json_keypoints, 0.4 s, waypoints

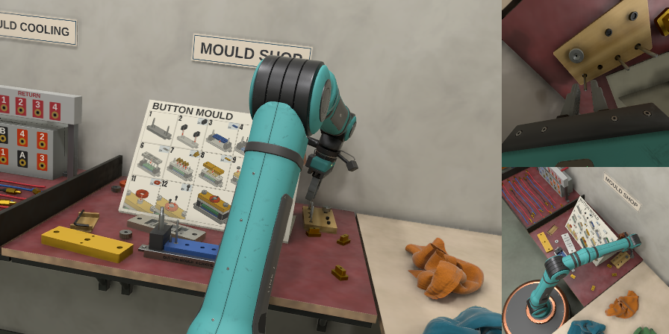R 833 137 61, -1 20 -98, -100 -7 0, 21. Base. Camera -396 -253 444, 87 42 -24, 46 -88 11
{"arm": {"points": [834.8, 113.2, 178.8, 853.8, 138.4, 61.2, 812.9, 135.6, 61.1]}, "base": [0.0, 0.0, 0.000]}

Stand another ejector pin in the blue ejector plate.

{"arm": {"points": [834.5, 113.1, 174.6, 853.5, 138.4, 57.0, 812.5, 135.5, 56.9]}}
